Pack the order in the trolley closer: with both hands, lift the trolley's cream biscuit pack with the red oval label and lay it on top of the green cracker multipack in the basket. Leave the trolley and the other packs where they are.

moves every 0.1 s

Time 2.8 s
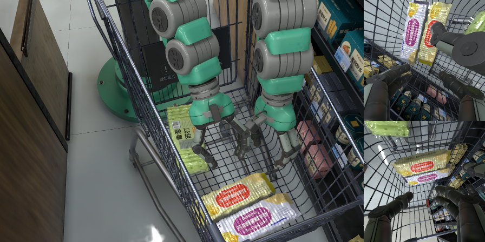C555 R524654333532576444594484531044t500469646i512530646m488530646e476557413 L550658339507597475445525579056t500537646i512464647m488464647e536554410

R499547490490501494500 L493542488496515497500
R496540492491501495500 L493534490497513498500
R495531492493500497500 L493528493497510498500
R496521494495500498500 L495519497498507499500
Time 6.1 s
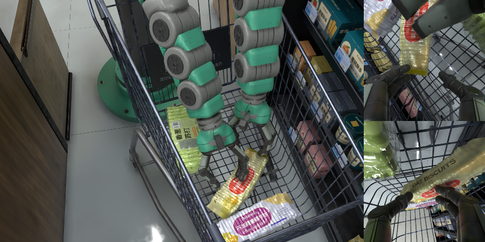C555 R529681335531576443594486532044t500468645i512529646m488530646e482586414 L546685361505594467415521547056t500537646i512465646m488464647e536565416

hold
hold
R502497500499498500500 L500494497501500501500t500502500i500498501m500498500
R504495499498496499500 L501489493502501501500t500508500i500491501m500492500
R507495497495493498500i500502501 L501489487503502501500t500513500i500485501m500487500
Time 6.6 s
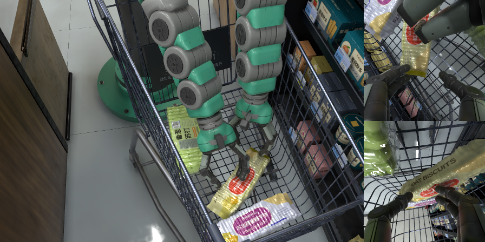C555 R530681335532576443593486534044t500468645i512529646m488530646e481585413 L547683360504595468415520548059t500539646i512463647m488462647e536563415

R510496495493491497500i500501500 L502493483504502502500t500511500i500488500
R510498494492491497500t500501500 L502498480505502503500
R509500495492491497500 L503501480505502502500
R507501497494493498500 L502507486504502502500
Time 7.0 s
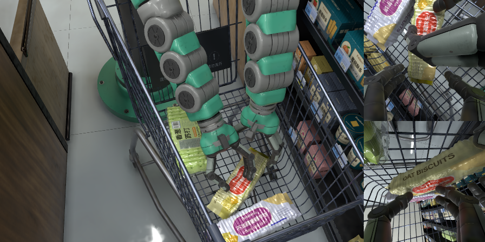C555 R534679333542568440587487547044t500469645i512530646m488530646e479588412 L548681352501597475415514552081t500550646i512451647m488452647e538567411

R503502498497496499500 L500510492502501501500
R502501499 L500514496
L499517500
L501514500
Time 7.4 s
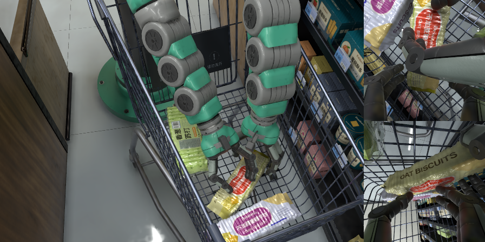C555 R535680332545566440586488550044t500469645i512530646m488530646e477590411 L548687350499597478416512553082t500550646i512451647m488451647e538574410

L500509499
L500504499
hold
hold
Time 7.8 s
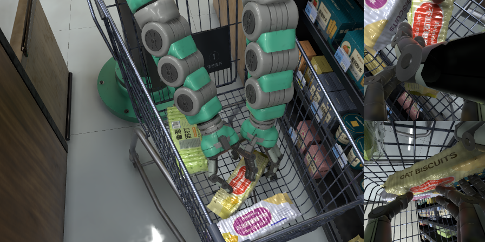C555 R535680332545566440585488550044t500469645i512530646m488530646e477590411 L548689350499597477416512553082t500550646i512451647m488451647e538577410

hold
Ri500500501 Lt500494500i500504500m500504500
Lt500489500i500510500m500510500
Lt500488500i500512500m500512500
Ri500501500 Lt500491500i500512500m500512500
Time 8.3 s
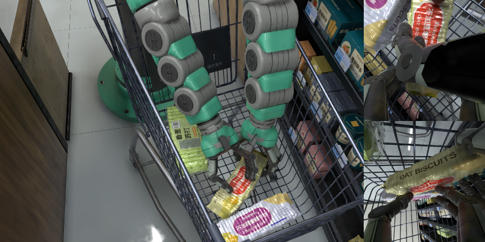C555 R535680332545566440585488550043t500469645i512529647m488530646e477590411 L548689350500597477416512553063t500540646i512460647m488460647e538577410

Lt500492500i500512500m500512500
Lt500499500i500501500m500501500
Lt500494499i500504499m500503499
Lt500490498i500507499m500506499
R499500500i500502500 L500500502t500489498m500508499
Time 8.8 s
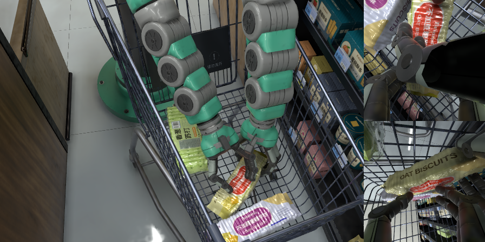C555 R535680332545566440585488550043t500469645i512529647m488530646e477590411 L548689350499597477416512553051t500534645i512466646m488466646e538577410

R498501501500501500500 L499501506499498501500i500508499m500508499
R497501502501502500500 L498501512497495503500t500492499i500507499m500507499
R497501502503504501500 L497501519497490503500i500507499m500507499
R497502503505505502500 L495500525497487503500
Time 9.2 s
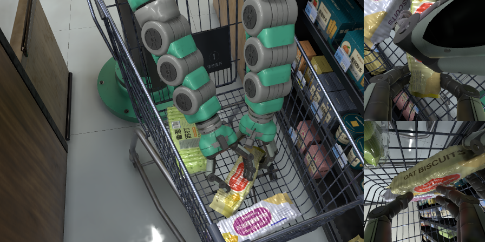C555 R534680333543567440587487548044t500469645i512532647m488530646e478589412 L547689354499596473412511546038t500527644i512471646m488472646e539573412

R499502506507506502500i500499500 L493501529497485503500t500497500i500504500m500504500
R500502509509506503500t500498500 L493500531497483503500t500499500m500502500
R504500513511506504500i500499500e509492502 L491501533497483503500i500502500
R505501519512505506500i500498500e512491504 L489502535498483503500t500499500m500501500
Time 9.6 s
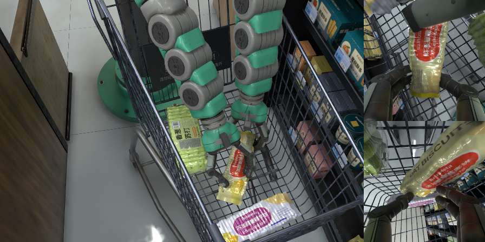C555 R534681337536576445591485539043t500470645i512531647m488530646e481586413 L544690367501595468403509524037t500527645i512472647m488474646e537567417

R507501525513505506500t500497501e514489506 L489501536498484503500t500500501
R506500528514505507500e513489506 L489501535499485503500i500501500
R506500533514504507500e513489507 L489503537500486503500m500501500
R504500535514503507500e512490507 L489502539500488503500
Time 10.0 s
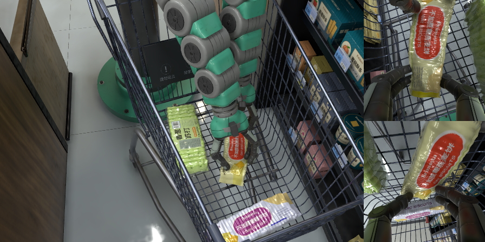C555 R536681349525587459594487531044t500469646i512529646m488530646e486581416 L539690382504594466400505501038t500528646i512472647m488473646e536564423

R502501534515503507500 L489500536499489504500m500501500
R501500532514504506500 L489500534500491504500
R499501527512503504500 L490500529500493504500
R500500522510502503500i500502501 L492499524500495504500
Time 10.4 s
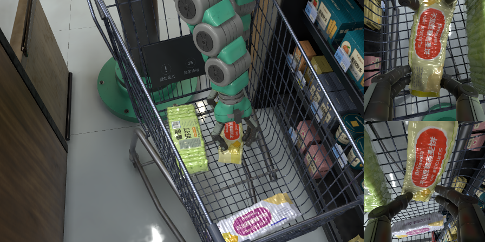C555 R537682362517595473596490525044t500468646i512528646m488530646e490578418 L535690395504594465401500489039t500528646i512472647m488473646e540563431

R498501515508502503500t500499500 L494499516500497503500
R500500510505502502500i500502500 L496500511500498502500
Ri500502500
Ri500503500
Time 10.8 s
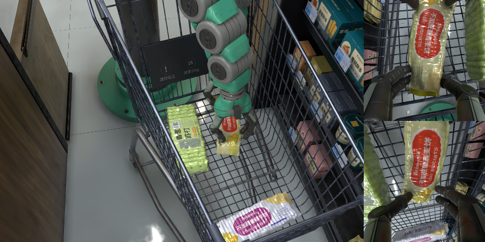C555 R536682368514597481597491522044t500468646i512529647m488530646e490578418 L532690401502594465401497485039t500528646i512472647m488473646e543563435

Rt500500499
hold
R500499500t500495500i500507500m500505500
R499497500t500488500i500514500m500510500
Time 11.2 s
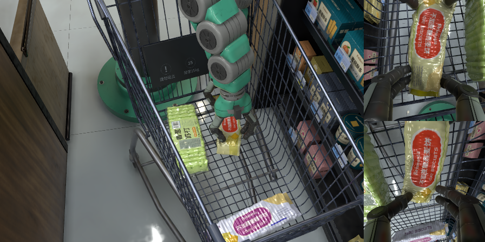C555 R536682368513597482597491522046t500468645i512531647m488530647e490578418 L532690401502594465401497485039t500528646i512472647m488473646e543563435

R498495499t500481500i500518500m500515500
R496495498500501500500t500480499i500513500m500514500
R495496498500502500500t500487499i500506500
R495499499500504500500t500497500
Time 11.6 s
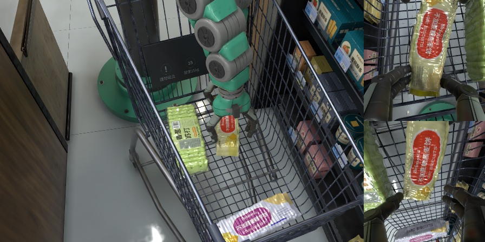C555 R534680367513597481597490520082t500447645i512547647m488545647e489575418 L532690401502594465401497485039t500528646i512472647m488473646e543563435

R496502500500504501500t500504501
R497505500500504501500
R498508500500504500500
R499512500499505500500t500502500
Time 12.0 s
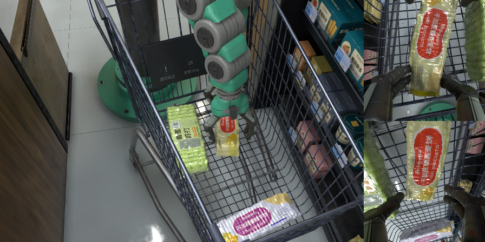C555 R533682367512597480599491514079t500451646i512547647m488547647e490576418 L532690401502594465401497485039t500528646i512472647m488473646e543563435

R500515500499506501500
R500516500499506501500
R500514500499506500500
R500511500499505500500
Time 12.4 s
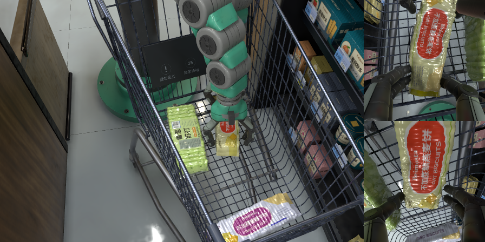C555 R533688366509597478599492506078t500452645i512547647m488547647e492582419 L532690401502594465401497485039t500528646i512472647m488473646e543563435

R500507501
R499503501500501500500
hold
R500500500
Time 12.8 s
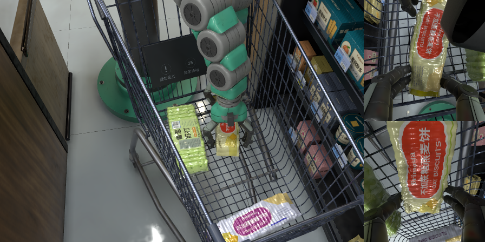C555 R533689367509597478600492503078t500452645i512547647m488547647e492584419 L532690401502594465401497485039t500528646i512472647m488473646e543563435

hold
Rt500504500i500496500m500495500 Lm500501500
Rt500509500i500490500m500490500 Lt500500499
Rt500511500i500488500m500488500 Li500501500m500499500
Rt500510500i500488500m500488500 Lt500501500i500500499
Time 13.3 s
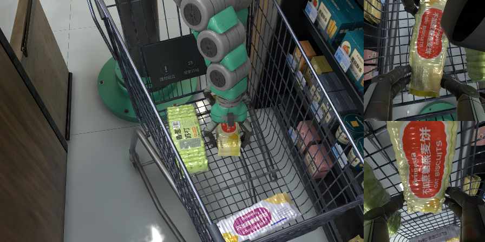C555 R533689367509597478600492503061t500460646i512538647m488538647e492584419 L532690401502594465401497485040t500529645i512472647m488472647e543563435

Rt500511500i500489500m500489500 Li500500499
Rt500502500i500498500m500498500 Li500500499
Rt500507499i500495499m500495499 Lt500499500i500501500m500501500
Rt500510498i500492498m500493499
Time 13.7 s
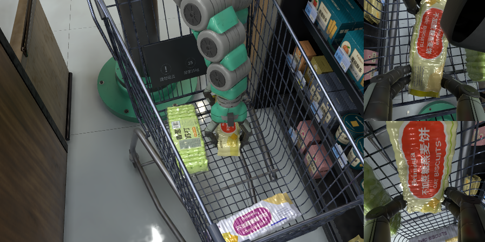C555 R533689367509597478600492504050t500465646i512533647m488532646e492584419 L532690401502594465401497485041t500530646i512472646m488472647e543563435

R500499500 L500499500t500498499i500501501
R500496500t500509498i500492499m500493499 L500496500
R500492500t500508499i500492499m500493499 L500492500
R500488500 L500487500
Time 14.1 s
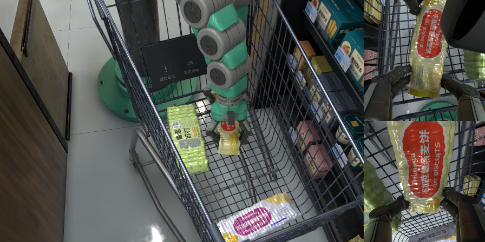C555 R533687367509597478600492504036t500473644i512527646m488526646e492582419 L532687401502594465401497485040t500529645i512472647m488472647e543561435

R500482500t500504500 L500483500t500498500
R500476499i500496500m500497500 L499477500
R499471499t500501500i500497500m500498500 L498474500m500502500
R498471499t500501500i500498500m500499500 L498472499
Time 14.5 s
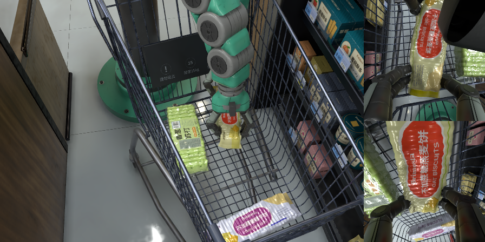C555 R533677367509597477600491504034t500473645i512526646m488524646e492573420 L532678401503593464401497485040t500529646i512472647m488472647e542553436

R496475499t500501500m500499500 L497474499
R495479497t500501500 L495479499i500501499
R496484497t500501500i500499500 L496486498
R498492499m500499500 L497492498
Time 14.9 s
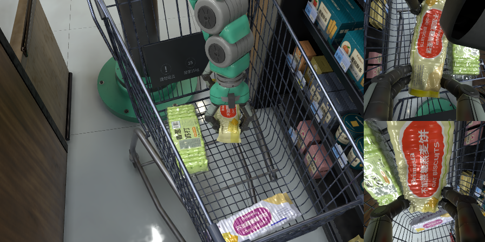C555 R531669366509597478600492504036t500472646i512526647m488525646e491565420 L530670400502594465401497485040t500529646i512472647m488472647e538544437

R499498500t500501500m500500501 Li500501499
hold
Rt500501500m500499500
Lt500498499
R496499498 L495499498500499501500m500501499
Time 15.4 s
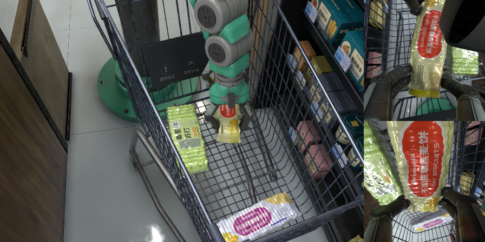C555 R531670366509597478600492503037t500472646i512526647m488525647e490565419 L530670400502594465401497485040t500529646i512472646m488472647e538543437

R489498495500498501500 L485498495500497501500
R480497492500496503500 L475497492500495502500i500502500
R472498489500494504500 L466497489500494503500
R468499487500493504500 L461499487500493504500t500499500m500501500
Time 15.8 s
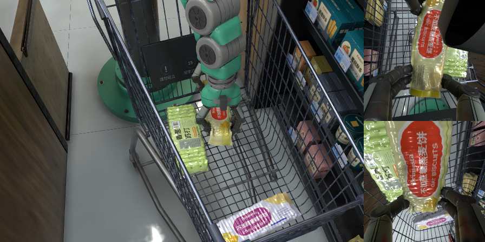C555 R524669363507597478599495509037t500471646i512526647m488525647e486563417 L521669397502594465403494478039t500528645i512472646m488472646e528542434

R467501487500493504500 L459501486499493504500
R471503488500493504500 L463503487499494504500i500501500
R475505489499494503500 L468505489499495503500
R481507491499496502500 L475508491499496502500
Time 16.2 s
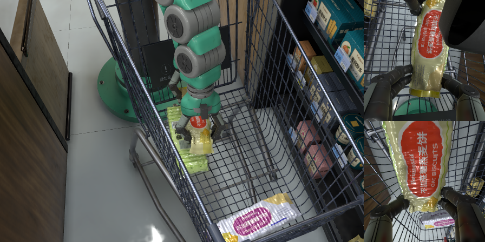C555 R512670358504598478598500518037t500471646i512526647m488525647e479562413 L507670392500594465405489471040t500529645i512472646m488472646e514544430

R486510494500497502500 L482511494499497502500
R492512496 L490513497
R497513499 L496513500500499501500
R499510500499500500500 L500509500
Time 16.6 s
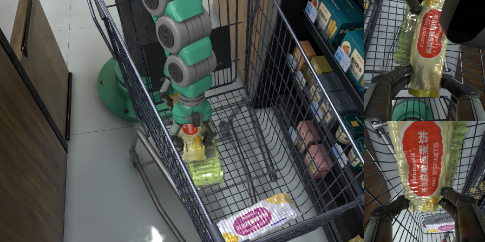C555 R507675356503598478598502521037t500471646i512526647m488525647e477566411 L500675389499594465407487467040t500529645i512472647m488472646e510549428

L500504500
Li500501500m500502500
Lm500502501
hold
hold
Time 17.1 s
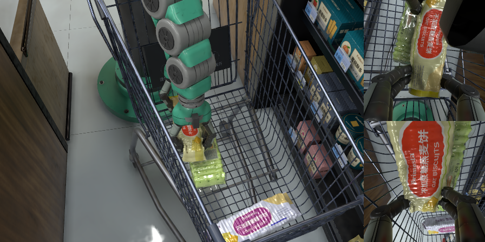C555 R507676356503597478598502521037t500471646i512526647m488525647e477567411 L500676389499593464407487467039t500529645i512472647m488473647e511550428

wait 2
Lm500501499
L501499500t500498500
R501495499 L501494499
R502490496500501499500 L503490497500501499500
R506488491500503498500 L508489492500503498500
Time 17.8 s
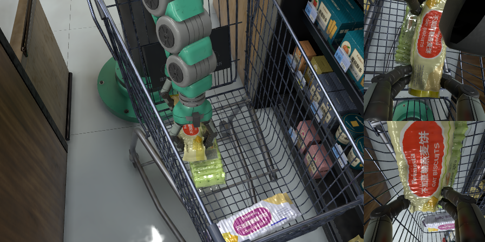C555 R507674355503597478598501521037t500471646i512526647m488525647e477566411 L501674389500593464406487467039t500529646i512472647m488472647e510548428

R509490487500504497500 L514491487500504497500
R511495484500505497500 L518495484500505497500
R511500482500505497500 L518499483500505497500
R512503483500504496500 L517504484500504497500m500501499
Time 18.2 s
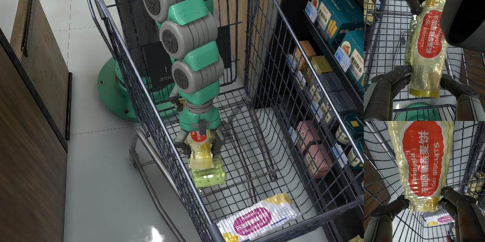C555 R512672348506597478599497513037t500471646i512526647m488525647e477570408 L508672382501593464404492474039t500529646i512472647m488472647e510546425

R509508487500504497500e503521497 L513508488500504497500
R506512492 L509511493
R504509495498501499500 L505511496499501499500
R500507499 L502507498m500501500
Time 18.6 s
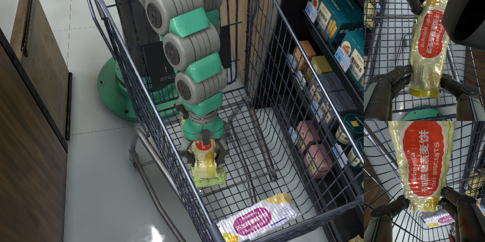C555 R515676345508597477599495510037t500471646i512526647m488525647e478578407 L511677379503593464403494477039t500529646i512472647m488472646e512551423

hold
L500500500500500500500
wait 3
Lt500499499
hold
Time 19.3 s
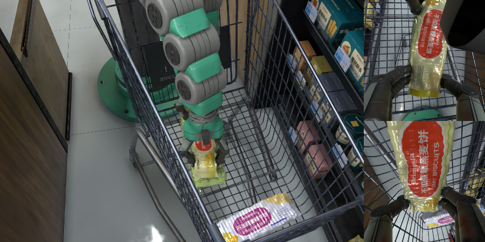C555 R515676345508597477599495510037t500471646i512526647m488525647e478578407 L512677379503593464403494477040t500529645i512472647m488472646e512551423

hold
Lm500501501
hold
hold
Lt500498500i500502499m500502500
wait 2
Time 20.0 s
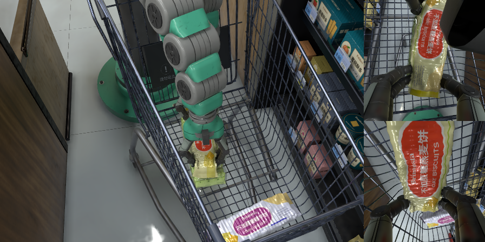C555 R515676345508597477599495510037t500471646i512526647m488525647e478578407 L512677379503593464403494477039t500529645i512473646m488472647e512551423

Li500501500
Lm500501499
hold
Lm500501499
Li500501500
hold
Li500501500
Li500501500
Li500500499
Li500500499
Li500499500
Li500500501
Lt500499501
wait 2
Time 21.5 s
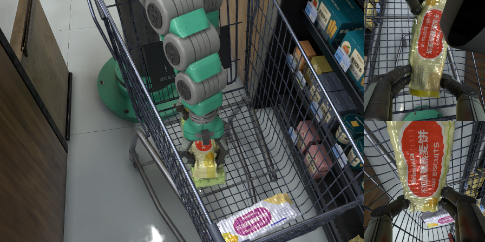C555 R515676345508597477599495510037t500471646i512526647m488525647e478578407 L512677379503593464403494477040t500529646i512472647m488472646e512551423

hold
Lt500498499
hold
hold
Lt500498499
hold
hold
hold
Lt500499499
Lm500501500
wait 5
Lt500499500
hold
hold
hold
hold
Lt500498501
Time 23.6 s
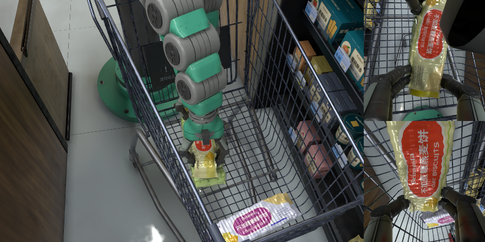C555 R515676345508597477599495510037t500471646i512526647m488525647e478578407 L512677379503593464403494477040t500529645i512472647m488472647e512551423

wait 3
Lt500498499
hold
hold
Li500500499
hold
Lm500502500
Li500501500
Li500501500
Lt500499499
hold
hold
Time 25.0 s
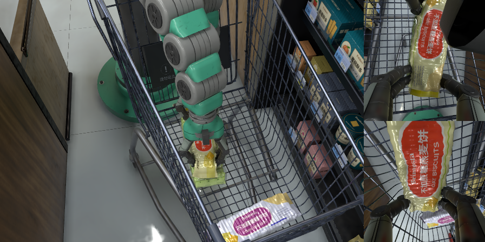C555 R515676345508597477599495510037t500471646i512526647m488525647e478578407 L512677379503593464403494477040t500529645i512472647m488473647e512551423

Li500501500
hold
hold
Li500501500
hold
Lm500501499
Lt500498500
hold
hold
hold
Lm500501500
hold
hold
Lm500501500
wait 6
Lm500501501
hold
hold
hold
Rt500500499i500499500m500501500 L500499500t500503500i500496499m500497499
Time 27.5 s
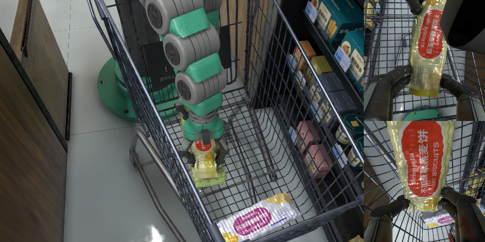C555 R515676345508597477599495510037t500471646i512526647m488525647e478578407 L512677379503593464403494477040t500529645i512472647m488472647e512551423

Rt500492501i500508501m500509501 Lt500510500i500489499m500490499
R500499500t500482500i500519500m500520500 L500498500t500518500i500482499m500482499
Rt500478500i500524500m500524500 Lt500525499i500480500m500479499
R500499500m500519499 L500498500t500517500m500484500
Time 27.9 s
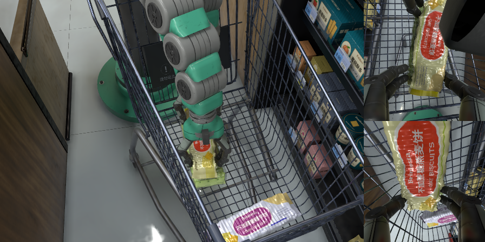C555 R515676345508597477599495510066t500457646i512541647m488541648e478578407 L512676379503593464403494477070t500545646i512457646m488457647e512551423

R500498500 Lt500508500m500491500
R500497500 L500498500m500497500
R500497500 L500497500t500499500
R500495500 L500495500
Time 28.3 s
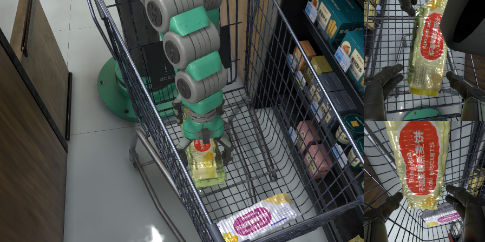C555 R515675345508597477599495510085t500448646i512551647m488551647e478577407 L512675379503593464403494477086t500553646i512450646m488449647e512550423

R500493500 L500493500
R501488500 L500489500
R501482499 L500484500
R501472499 L500474500
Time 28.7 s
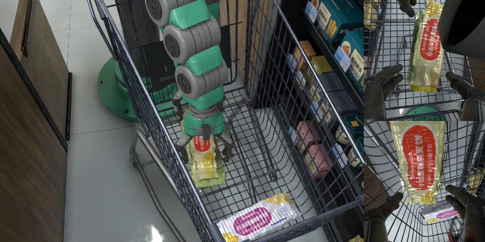C555 R515670345508597477599495510086t500448646i512551647m488551647e478572407 L512671379503593464403494477086t500552645i512449646m488449647e510546424

R500464500 L501464501
R500456503501500500500 L503455504
R500450506 L506450509
R501446508 L508446512
